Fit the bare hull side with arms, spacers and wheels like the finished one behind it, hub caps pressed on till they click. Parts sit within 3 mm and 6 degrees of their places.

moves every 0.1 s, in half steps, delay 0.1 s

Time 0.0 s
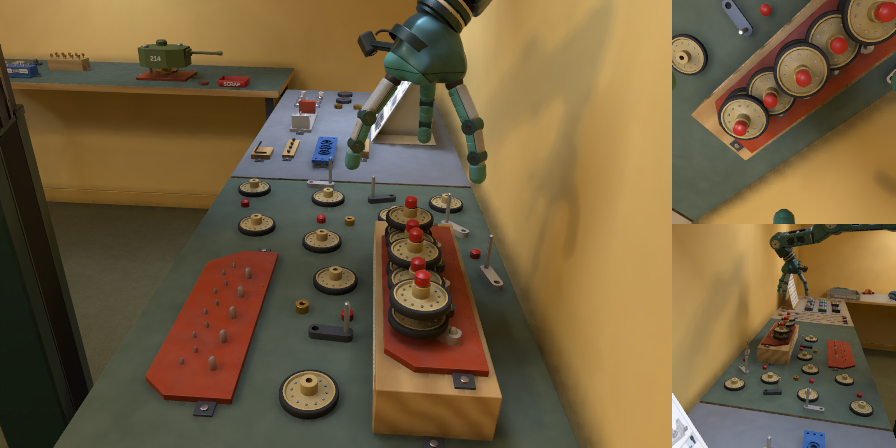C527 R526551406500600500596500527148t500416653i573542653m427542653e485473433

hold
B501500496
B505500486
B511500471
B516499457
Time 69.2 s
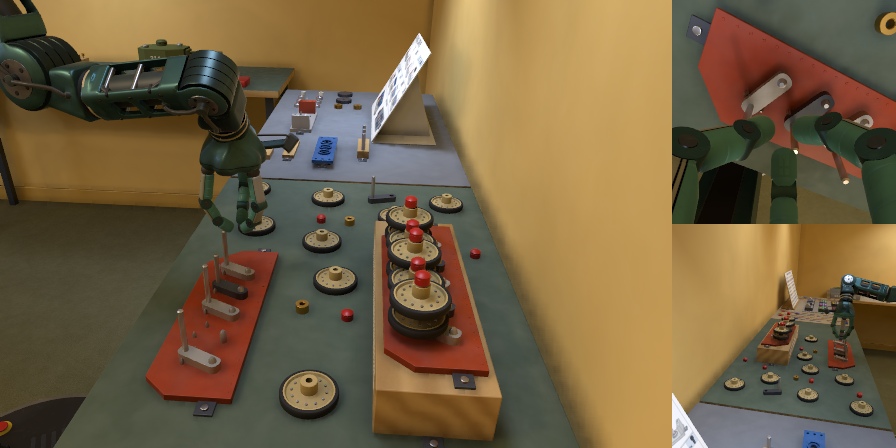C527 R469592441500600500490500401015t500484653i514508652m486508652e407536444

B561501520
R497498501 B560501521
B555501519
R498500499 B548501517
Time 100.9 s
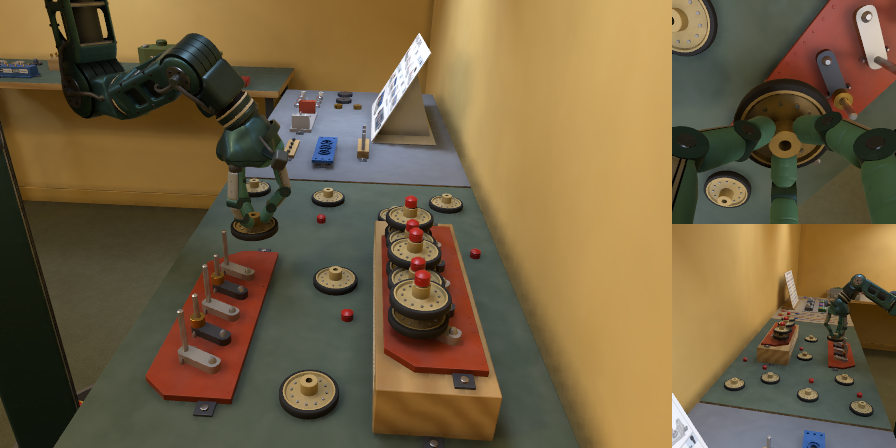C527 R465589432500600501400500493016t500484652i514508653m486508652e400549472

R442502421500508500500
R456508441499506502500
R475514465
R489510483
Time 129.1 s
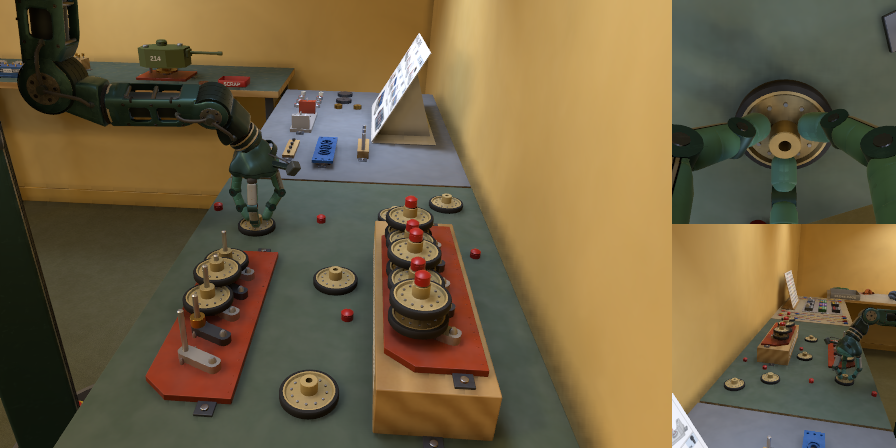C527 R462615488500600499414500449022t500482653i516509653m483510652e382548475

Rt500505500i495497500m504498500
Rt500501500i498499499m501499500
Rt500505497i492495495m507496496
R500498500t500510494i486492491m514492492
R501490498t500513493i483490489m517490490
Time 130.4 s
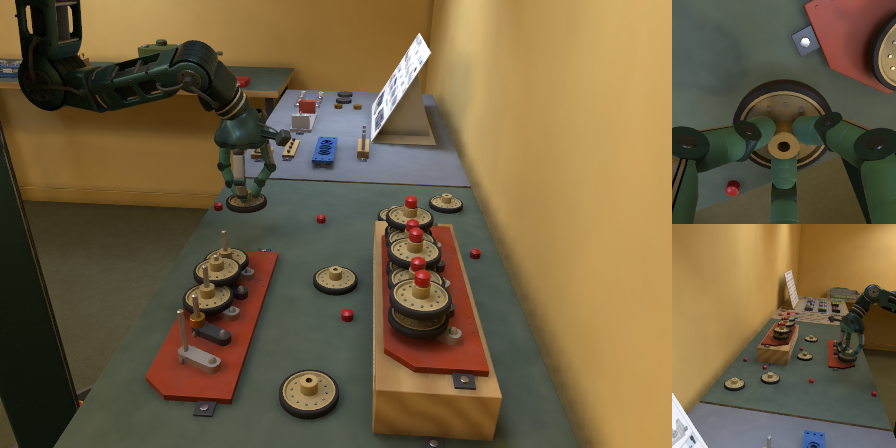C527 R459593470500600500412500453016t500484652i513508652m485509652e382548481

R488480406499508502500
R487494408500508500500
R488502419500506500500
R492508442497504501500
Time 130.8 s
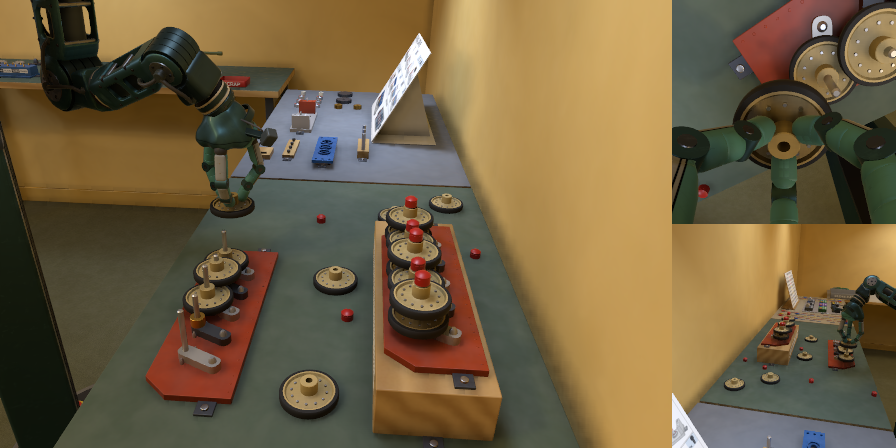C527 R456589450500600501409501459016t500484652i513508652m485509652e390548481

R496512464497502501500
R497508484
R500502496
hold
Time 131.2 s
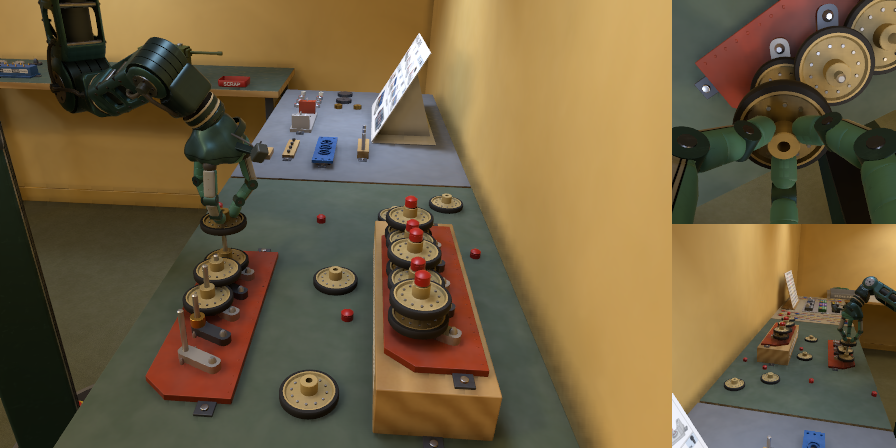C527 R455591443500600500408500460016t500484652i513508652m485509652e392549480

hold
R500506500
R498512499
R497514501
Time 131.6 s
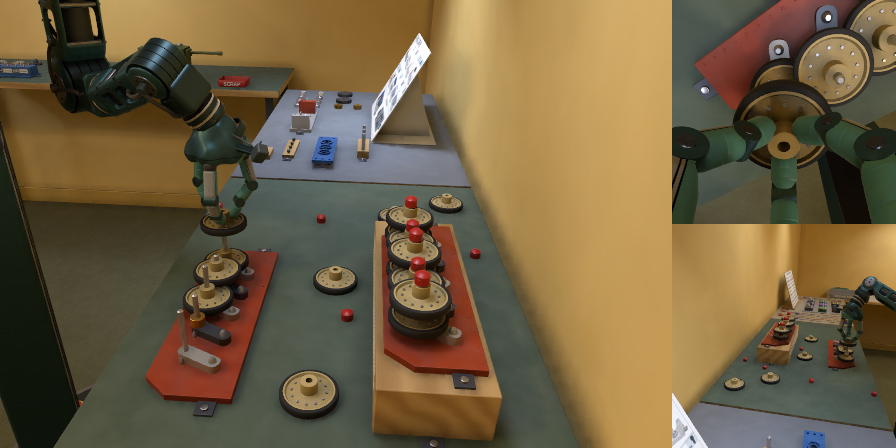C527 R455592443500600500408500460016t500484652i513508652m485509652e392549480

R499514502
R500514500
R500514500
R500510500
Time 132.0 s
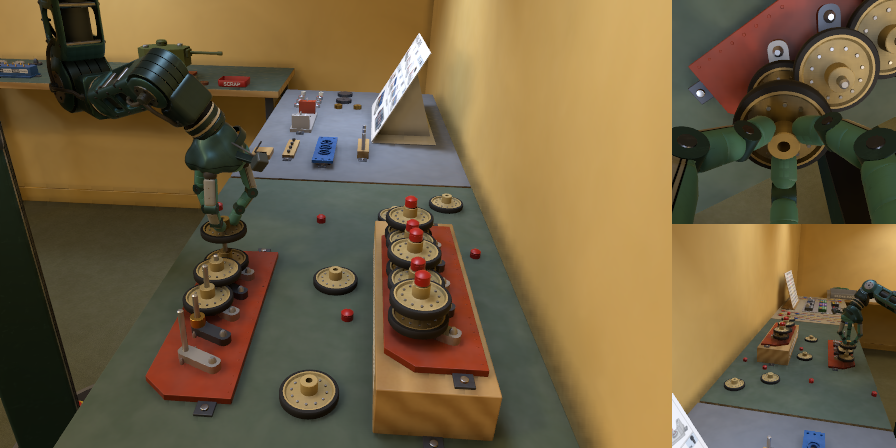C527 R455595443500600500408500460016t500484652i513508652m485509652e391549481

hold
hold
hold
R500504500
R500512500
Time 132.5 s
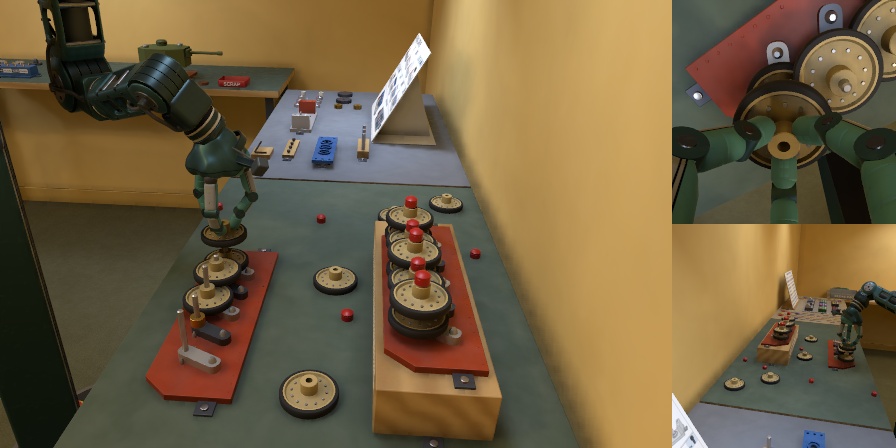C527 R455596443500600500408500460016t500484652i513508652m485509652e391549481

R500524500
R500530500t500509496i488493494m512492494
R500524500t500503499i496497498m504497498
R499516502t500499500i501500500m499500500
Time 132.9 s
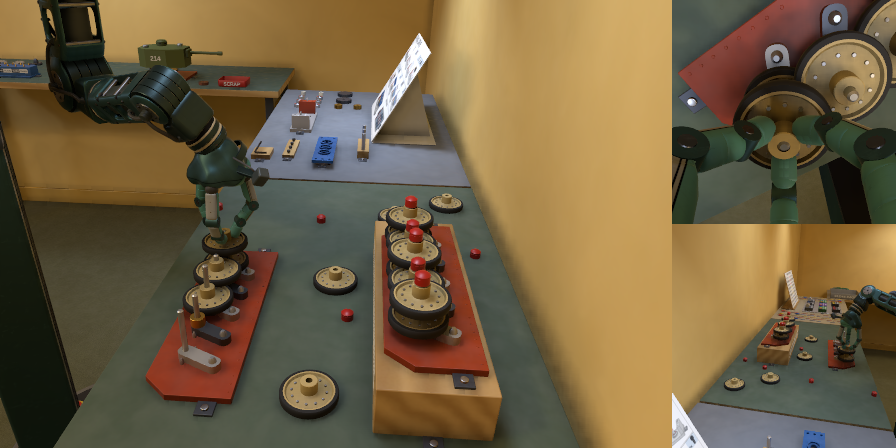C527 R455602443500600500408500460016t500484652i514508652m485509652e391548481

Rt500499500m499501500
Rt500498500i501501500m499501500
Rt500498500i502501500m498501500
Rt500496500i504502500m496502500
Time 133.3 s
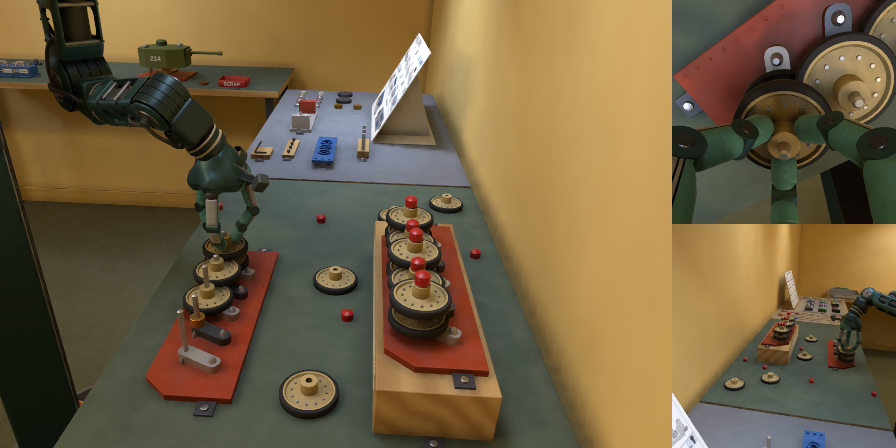C527 R455603443500600500408500460020t500482652i515509652m483510652e391548481

Rt500495500i504502500
Ri504502500m496502500
R500496500t500497500i503502500m497502500
R500486500t500498500m497502500
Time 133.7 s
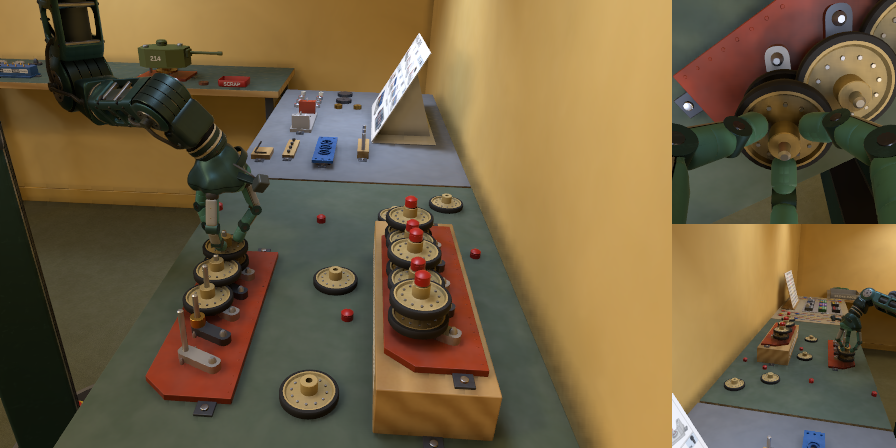C527 R455603443500600500408500460029t500478652i519511652m479512652e391548481

R507466505t500498500i503501500m499501500
R520442514
R539436527m501500501
R561452544
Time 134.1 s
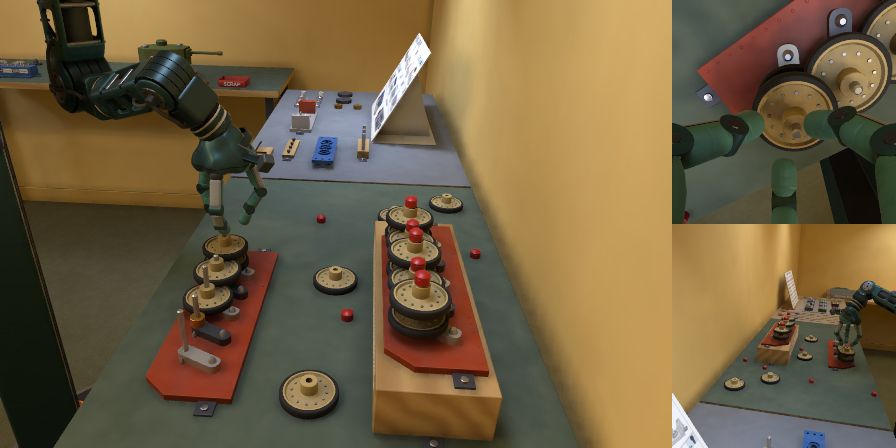C527 R460592447500600500408500460033t500476652i521512652m478513652e392549479

R576474554
R583490559
R584498561
R584500561
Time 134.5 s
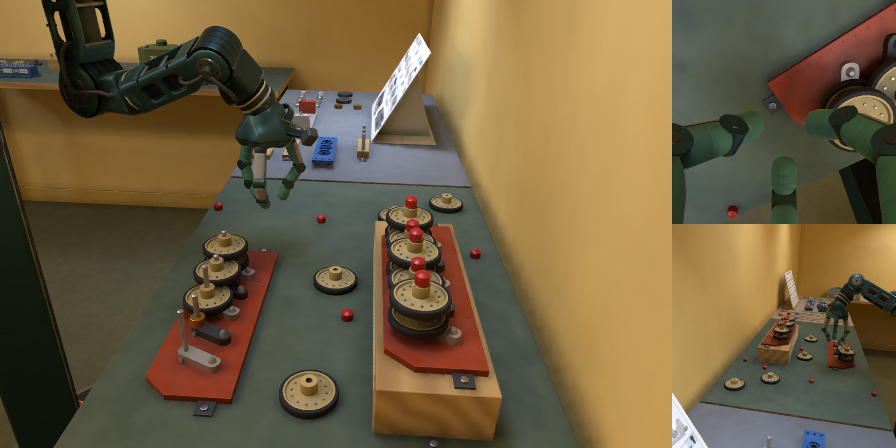C527 R477589459499600499408499460033t500476652i522512652m479512653e402549474

R582500560
R584498561
R584500561
R585500559
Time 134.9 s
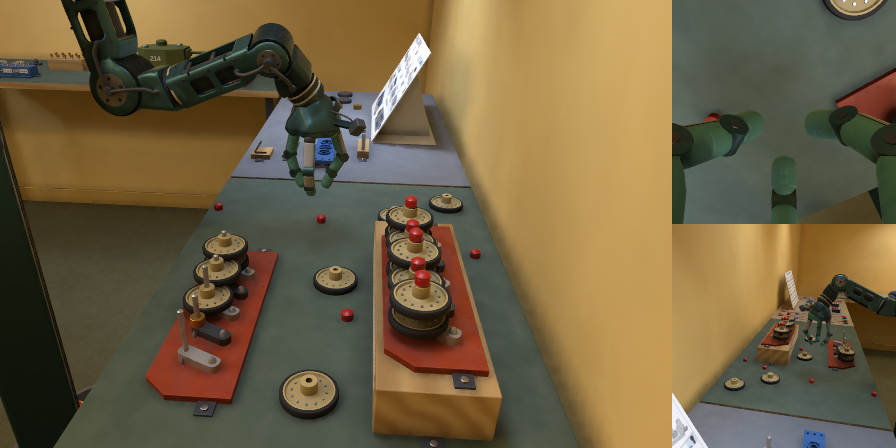C527 R496589473499600499408499460033t500476652i522512652m479512653e417546474

R583500559
R584498561
R582498560
R582500560
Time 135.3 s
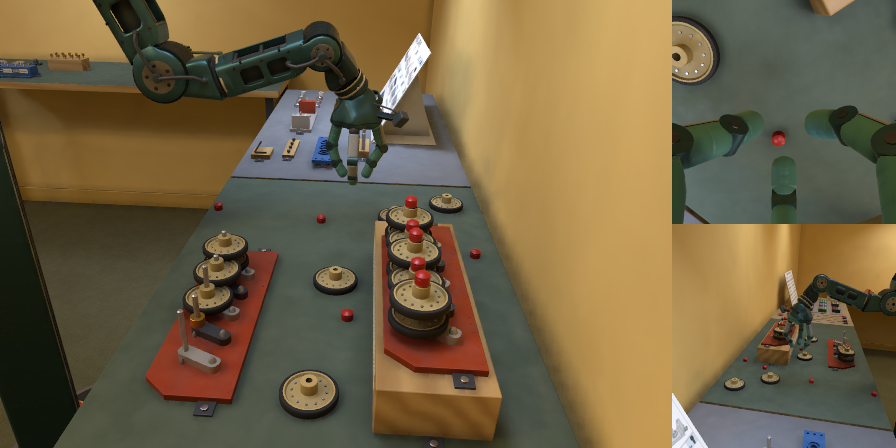C527 R515588486499600500408499460033t500476652i522512652m479512653e434540477

R581500558
R576498554
R562498545
R542500531
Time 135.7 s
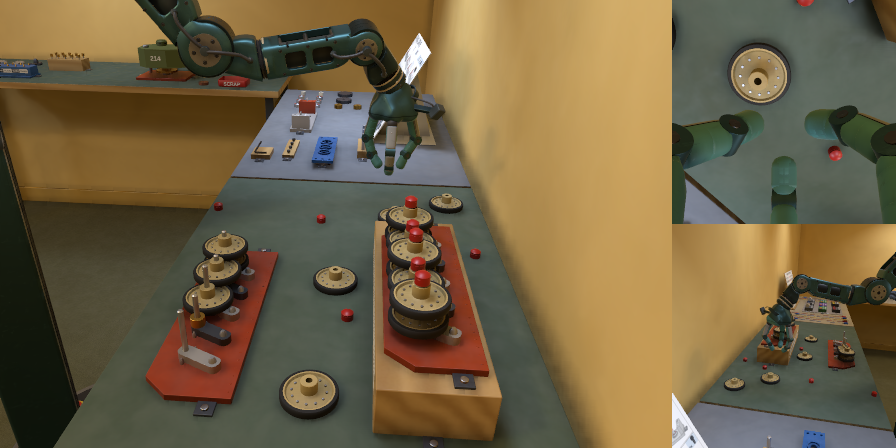C527 R531588498499600500408499460033t500476652i522512652m479512653e450530483

R522500515
hold
hold
hold
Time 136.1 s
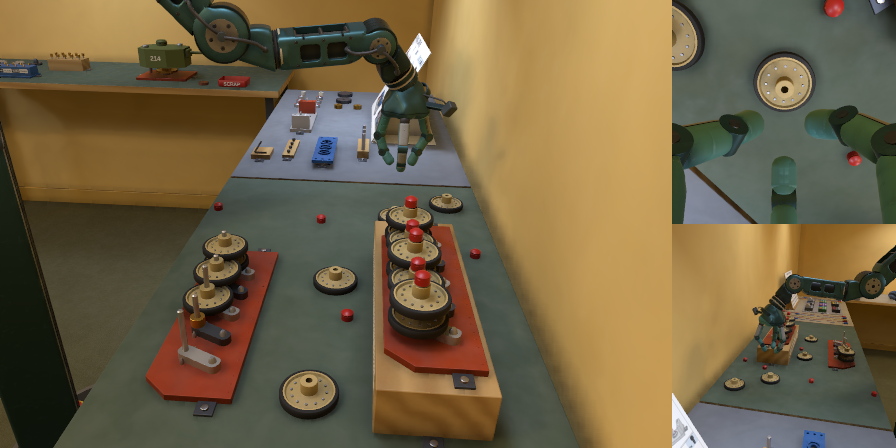C527 R534588500500600500408500460033t500476652i522512652m479512653e453527484

R500500500
R502504501
R500516500e500514500
R500532500e500532500
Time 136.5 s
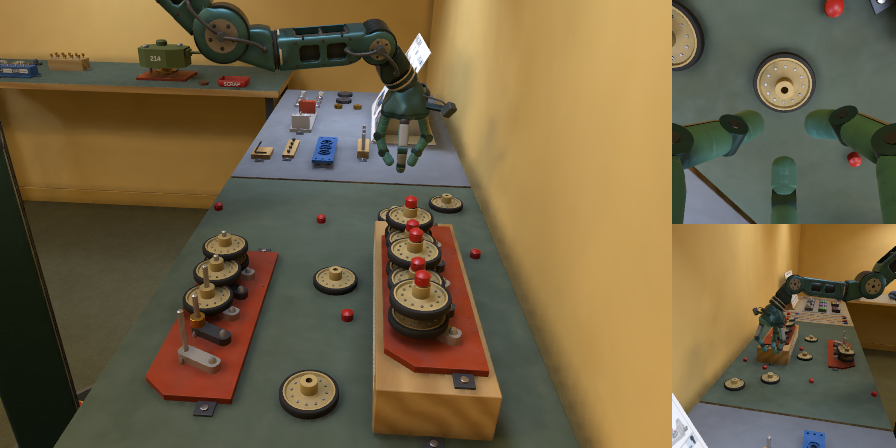C527 R534590500500600500408500460033t500476652i522512652m479512653e453528484

R500544500e500542500
R500550500e500542500
R500548500e500540500
R500540500e500540500
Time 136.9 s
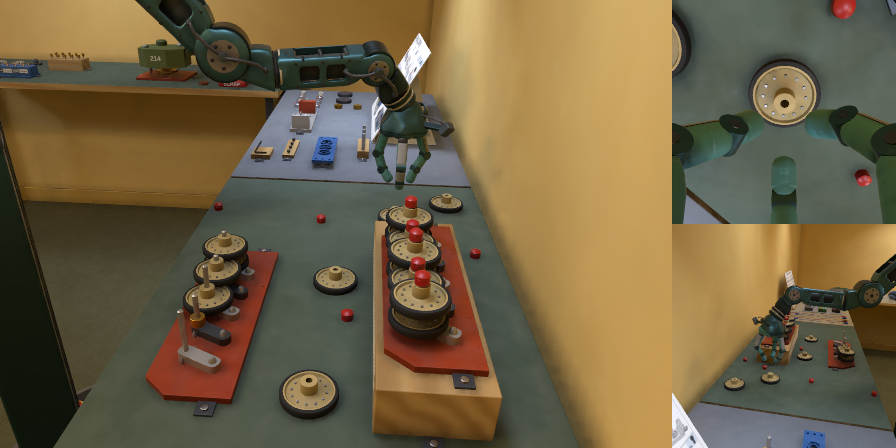C527 R534601500500600500408500460033t500476652i522512652m479512653e453537484

R500538500e500540500
R500534500e498540499
R500520500e498536499
hold
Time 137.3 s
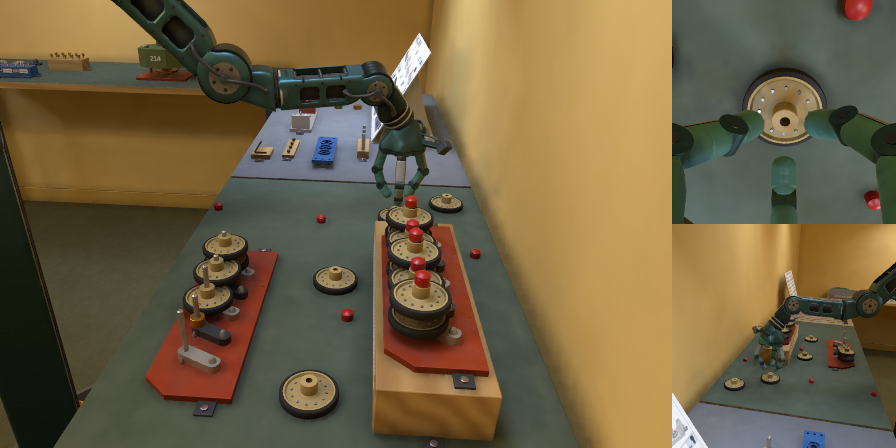C527 R534607500500600500408500460033t500476652i522512652m479512653e453546484

hold
hold
hold
hold
R500514500
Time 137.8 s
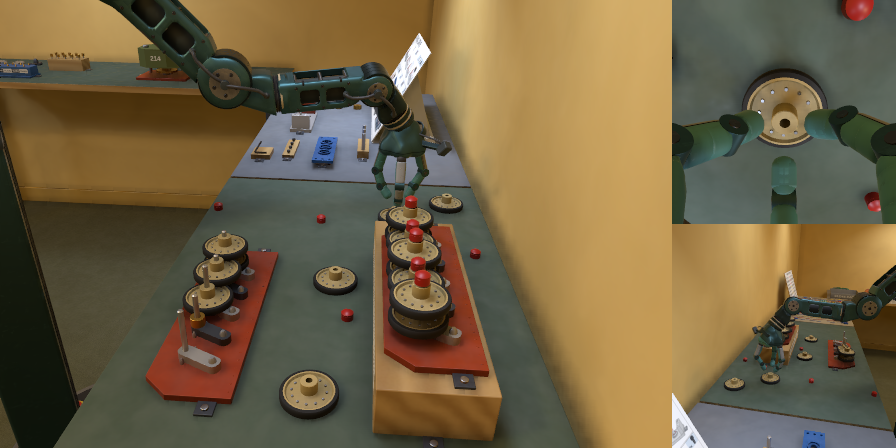C527 R534607500500600500408500460033t500476652i522512652m479512653e453546484

R498526499
R498530499
R498530499t500502501i499499501m503498500
R500522500t500504501i497498501m505497500
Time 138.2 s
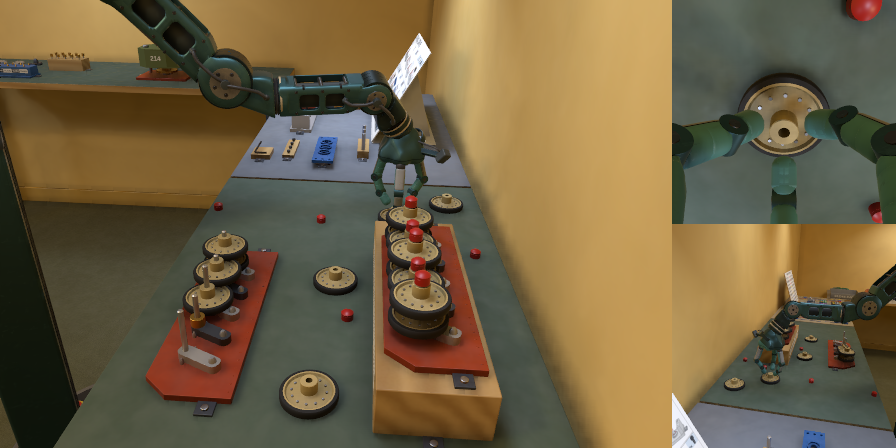C527 R534613500500600500408500460033t500476652i522512652m479512653e453546484

R500512500t500505500i496498500
Rt500506500i495497500m505497500
Rt500506500i495497500m505497500
R500500500t500505500i495497500m503498500
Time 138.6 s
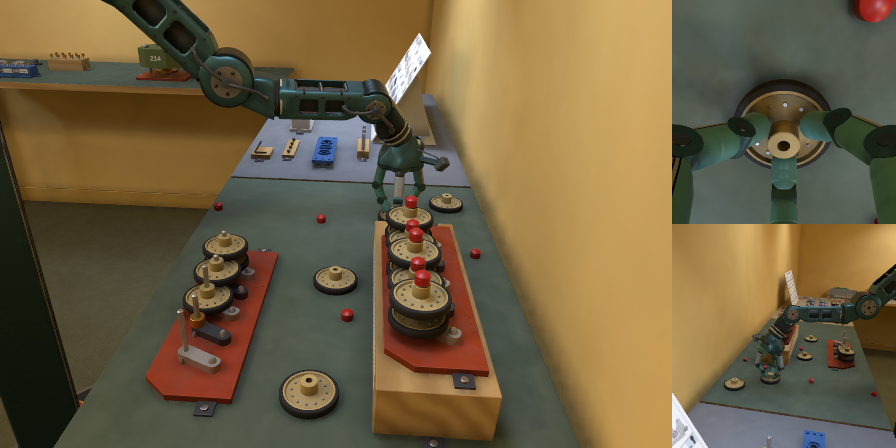C527 R534615500500600500408500460021t500482653i517510653m484509653e453546484

Rt500500499i495497499m500500499
Rt500504498i495497498m506497497
R500500500t500509495i490494494m513493493
R497488497500502500500t500511495i489494493m514492492
R492470488m513492493
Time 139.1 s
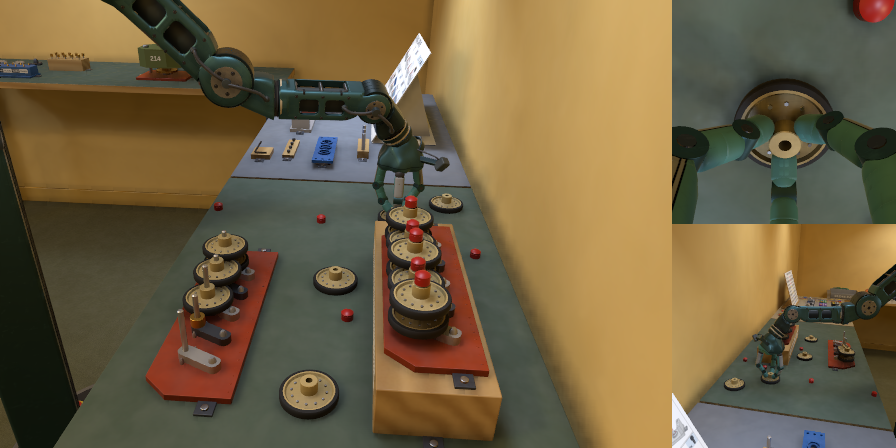C527 R534615500500600500408500460016t500484652i515508653m486508653e453546484

R479446471500504500500i489493494
R464426453500506500500t500510496i488493494
R454424440500506500500t500511495i486492492m515491492
R450430434500508500500t500513494i484491491m516490491
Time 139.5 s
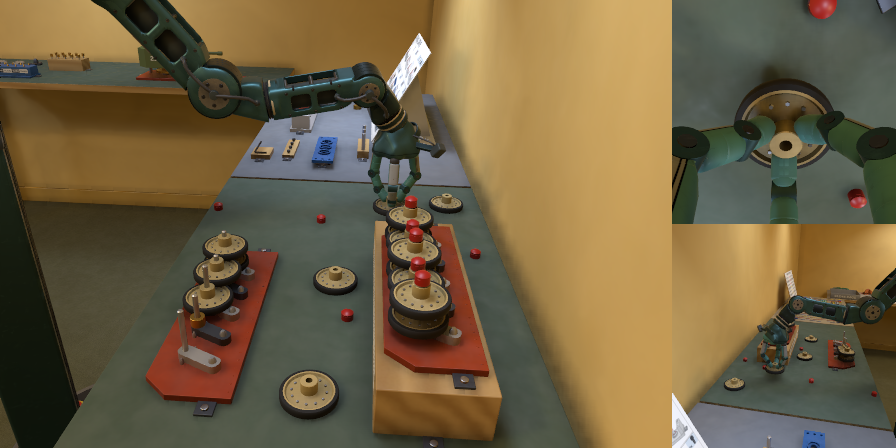C527 R528602492501600500407500463016t500484652i515508652m486508652e445553479

R448438427499510502500m517490491
R444448422499510502500
R439470418499510502500
R436488414499510502500
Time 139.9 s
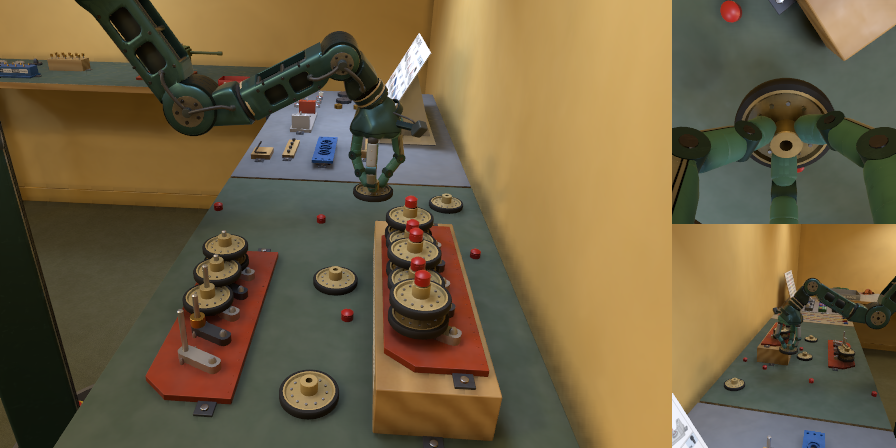C527 R516590476501600500405501470015t500485652i515509652m486508653e436558473

R435496412499510502500
R435500412499510502500
R437500412499510502500
R436500414499510502500
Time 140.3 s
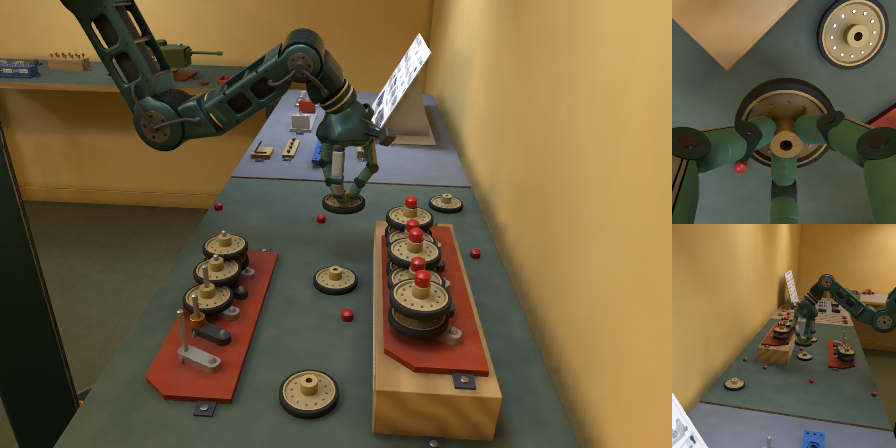C527 R502589457500600500403500477015t500485652i515509652m487508653e426562467

R436500414499510502500
R434500414500510500500
R437500412500510500500
R437500412499510502500
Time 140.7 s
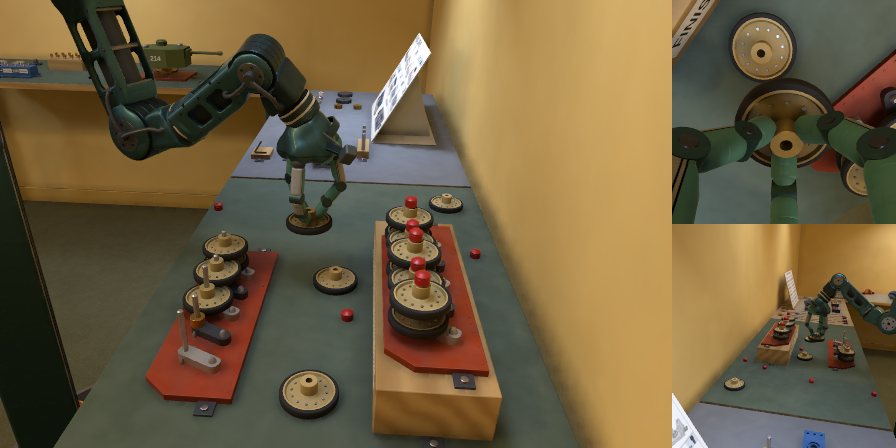C527 R487589438501600500401501485015t500485652i515509652m487508653e418564462

R437498412499510502500
R436498414499510502500
R436500414499510502500
R436500414499510502500
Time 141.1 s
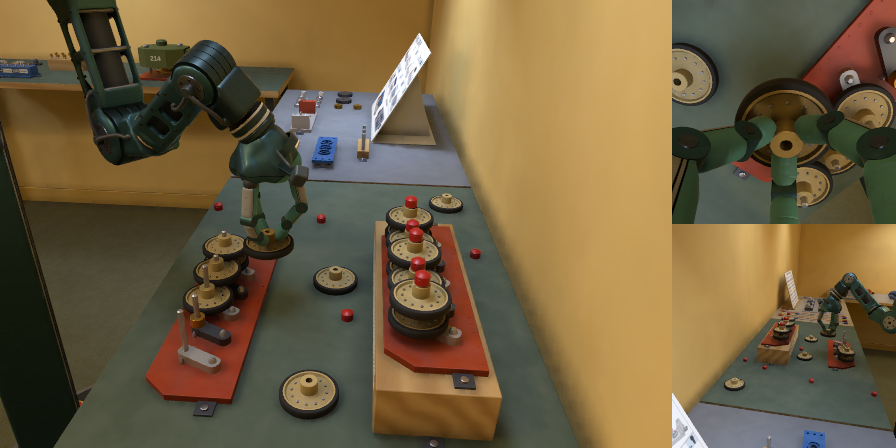C527 R473589418500600501400500493015t500485652i515509652m487508653e414564457

R436498414498512499500
R434500414498512499500
R439500418499510502500
R446500427499508502500
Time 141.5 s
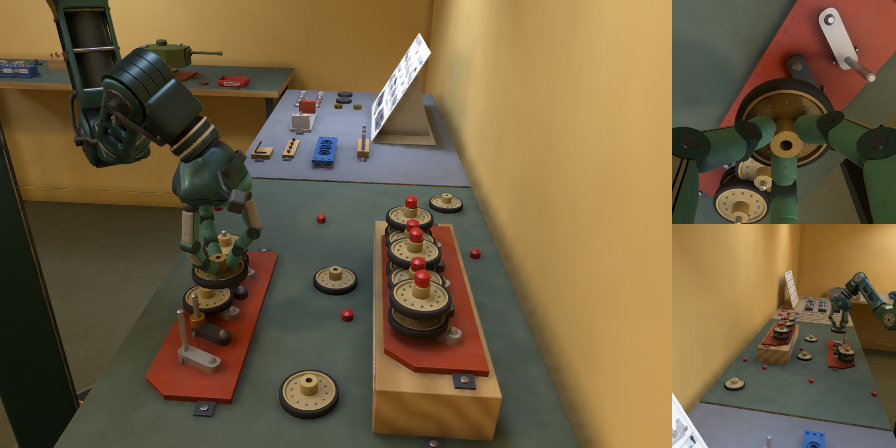C527 R458589399501600500400501501015t500485652i515509652m487508653e411562449

R460506447499506502500
R477512470
R490508488498502499500
hold
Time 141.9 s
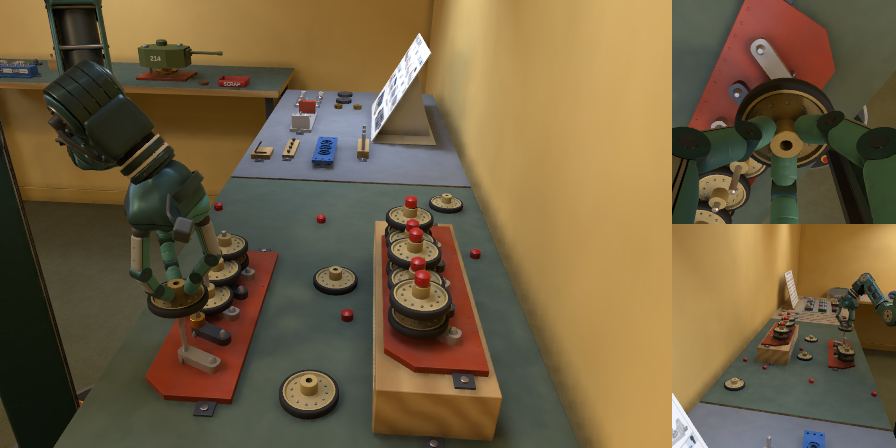C527 R451591389500600500400500505015t500485652i515509652m487508653e409561445

R500500500
hold
R502500501
R506500500
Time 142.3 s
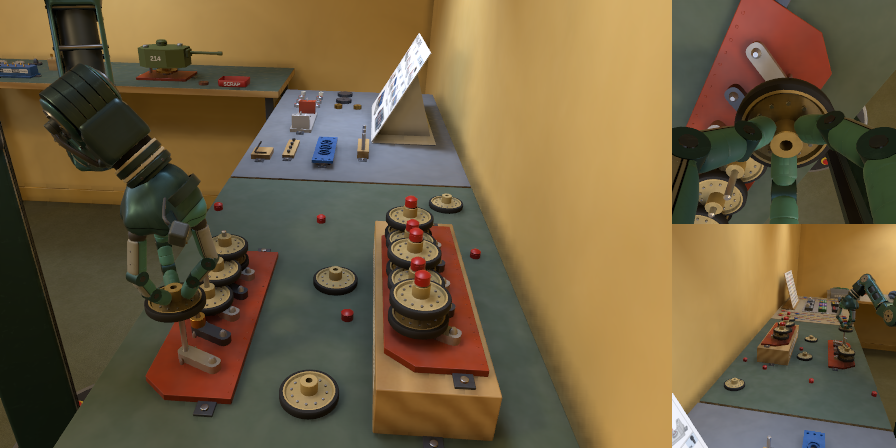C527 R451591389500600500400500505015t500485652i515509652m487508653e409561445

R508502501
R506504500
R502506501
R500508500
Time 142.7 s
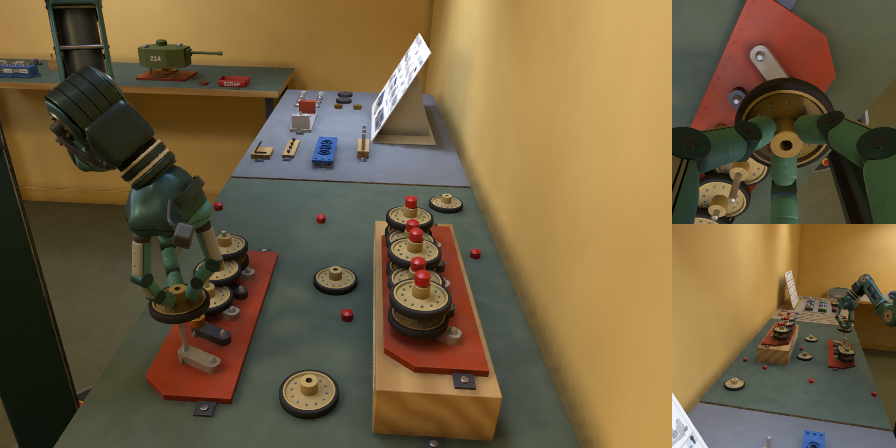C527 R452592389500600500400500505015t500485652i515509652m487508653e410561445

R498512499
R497516501
R499516502
hold
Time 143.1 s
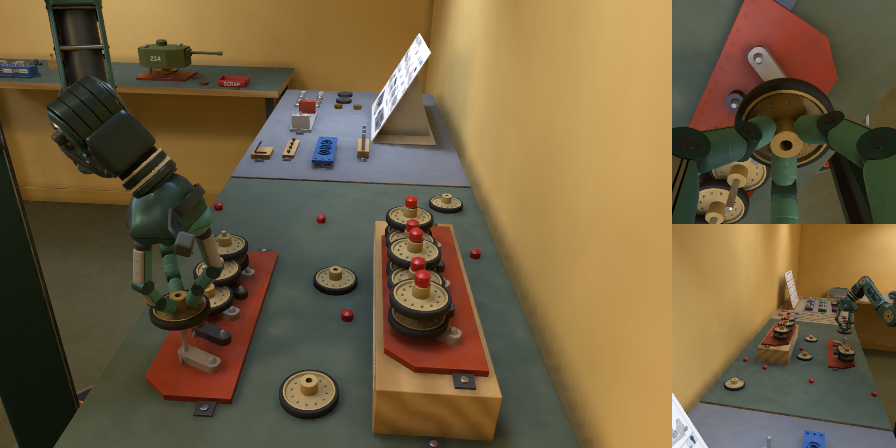C527 R452595389500600500400500505015t500485652i515509652m487508653e409562446

hold
hold
R500506500
R500516500i483490490m517491490
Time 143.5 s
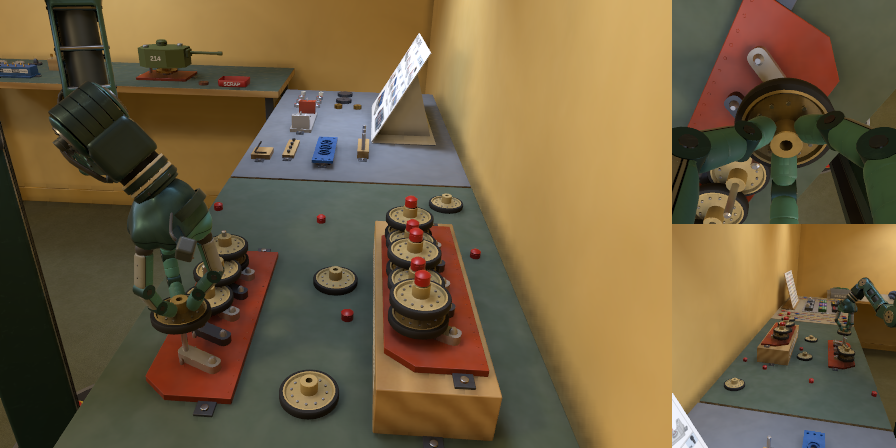C527 R452597389500600500400500505015t500485652i515509652m487508653e409562447

R500530500
R500542500
R500546500
R500542500t500509496i487493493m513493493
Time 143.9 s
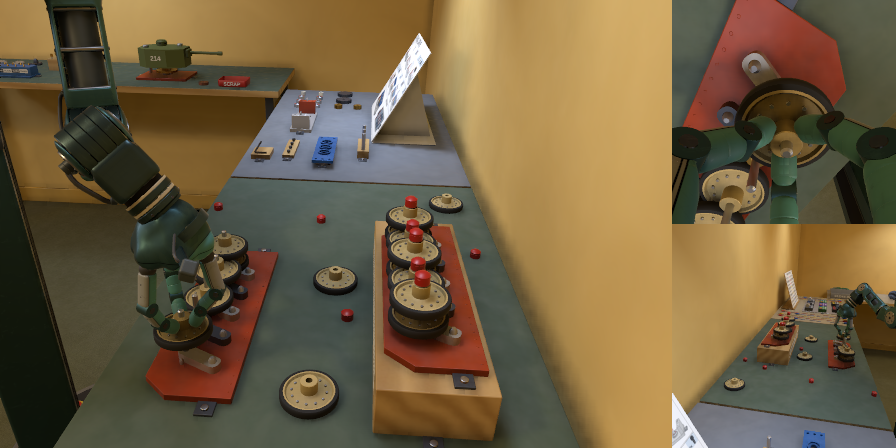C527 R452605389500600500400500505015t500485652i515508652m487508653e408562449

R499532502500500500500t500503499i495497498m505497498
R499520502t500499500i501500500m499500500
R500508500t500499500i501501500
Rt500498500i501501500m498501500
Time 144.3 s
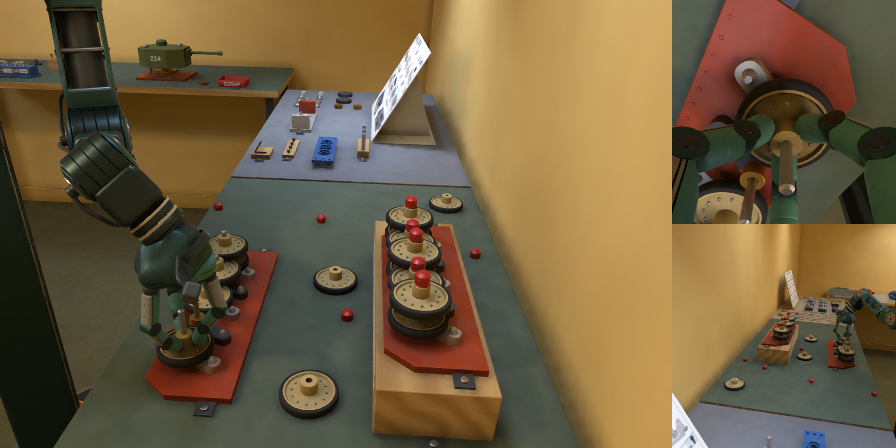C527 R452610389500600500400500505018t500483653i516509653m486508653e408563449

Rt500498500i502501500m498501500
Rt500495500i504502500m494503500
Rt500494500i505503500m493504500
Rt500494500i505503500
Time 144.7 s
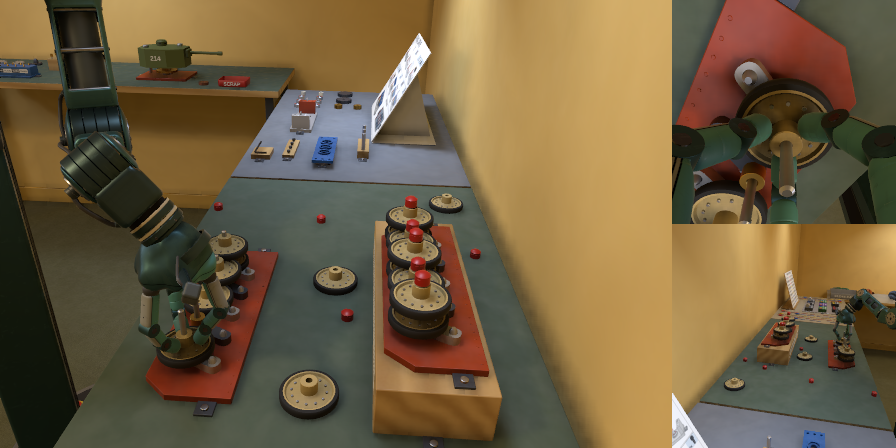C527 R452610389500600500400500505026t500479652i519511652m482510652e408563449

R499498502t500495500i505503500m495503500
R499488502
R500472500i501501500
R501448498t500501500i499499500m501500500
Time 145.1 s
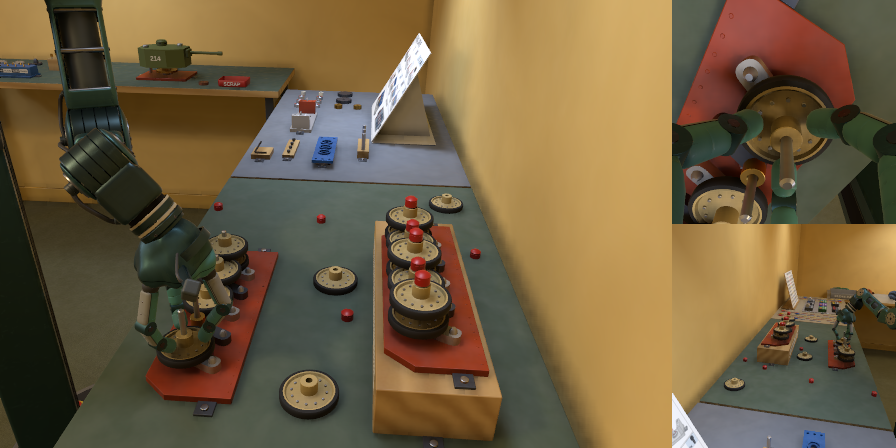C527 R452607389500600500400500505036t500475652i523513652m477513652e408563449

R503438499
R514448497500504500500
R532468488502510501500
R554486480502518501500
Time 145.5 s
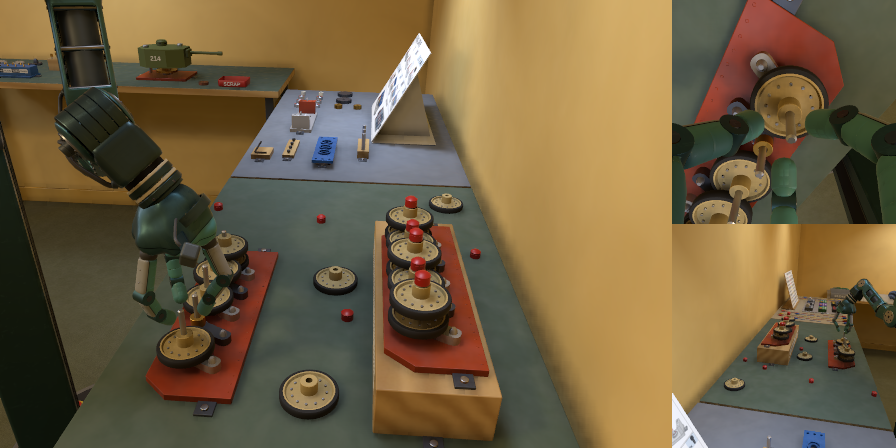C527 R455596388500600500400500509033t500476652i522513652m478513652e411561445

R576496473500522500500
R588502469500526500500
R593506468498528499500
R590516470498528499500
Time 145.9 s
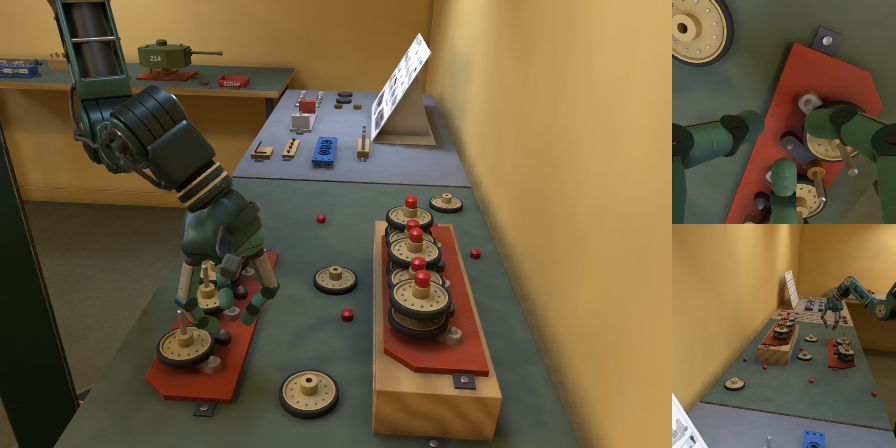C527 R474596381499600501404499528033t500476652i522513652m478513652e421555439

R586528470498528499500
R579542472498524499500
R567548476498520499500
R546538485498514499500
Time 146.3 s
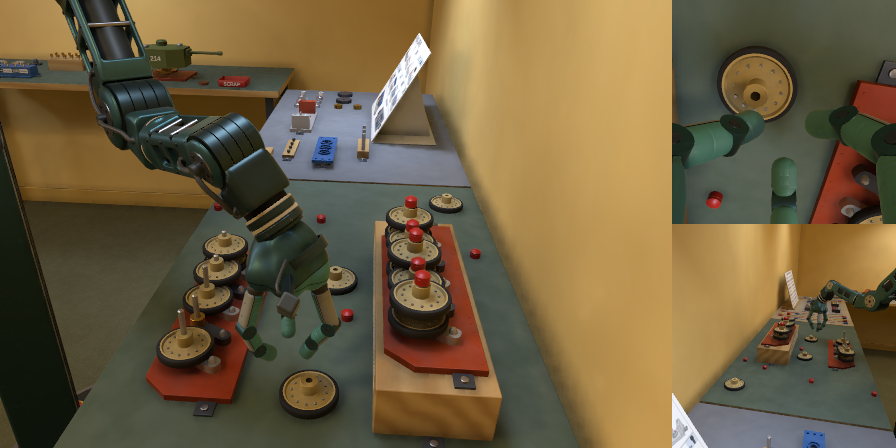C527 R491605375499600501411499545033t500476652i522513652m478512652e433546433

R526522493498508499500
R508510495
R501502498
hold
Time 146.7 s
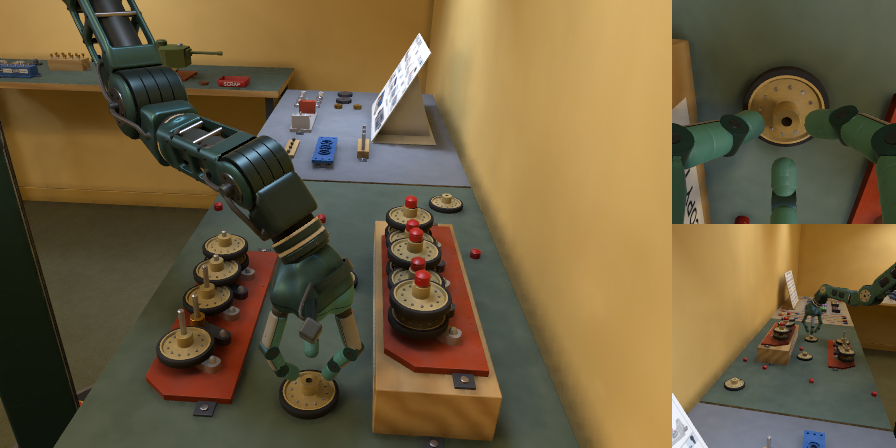C527 R494608374499600500412499548033t500476652i522513652m478512652e436544431

hold
R498512499
R496524499
R496530499
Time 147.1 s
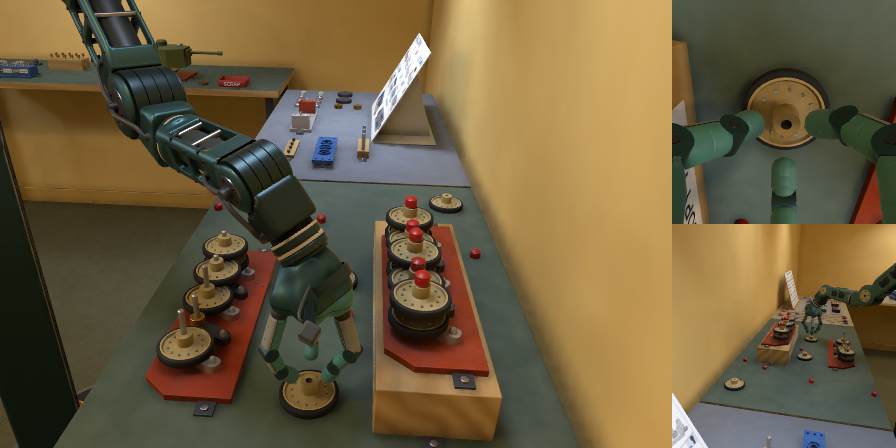C527 R494610374499600500412499548033t500476652i522513652m478512652e436544431

R498528499t500502500i499499500m501499500
R500520500t500504500i497498500m503498500
R501510498
R500504500t500504500i497498500m503498500
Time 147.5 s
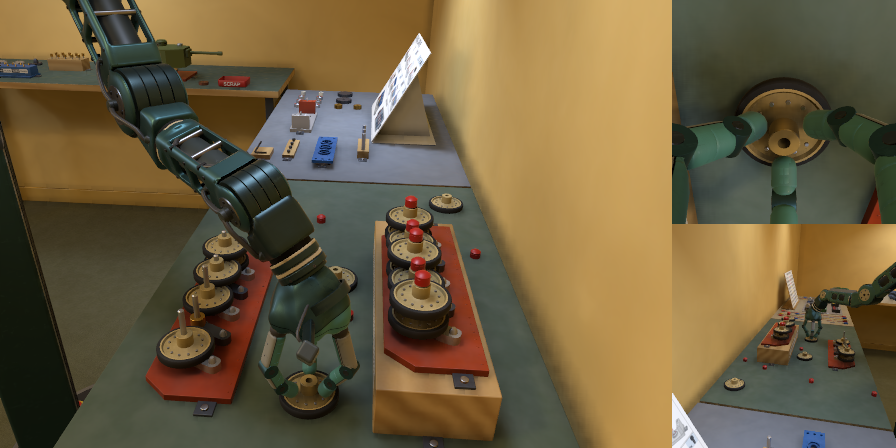C527 R494615373499600500412499548027t500479652i520511652m481511652e436543430

Rt500504500i497498500m503498500
Rt500504500i497498500m503498500
R500500500t500504500i497498500m503498500
Rt500499500i496498500m504498500
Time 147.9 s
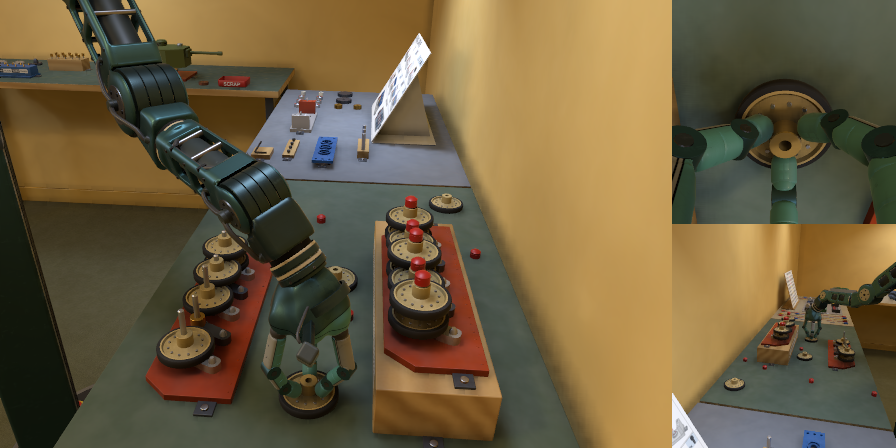C527 R494615373499600500412499548019t500484652i516509652m484509652e436543430

R500498500m499500500
R495486502t500503498i497498498m503498498
R488472508501496498500t500509497i491495495m510494495
R472450519501490498500t500511496i490494494m512493494
R454434532500482500500t500507497i493496496m508496496
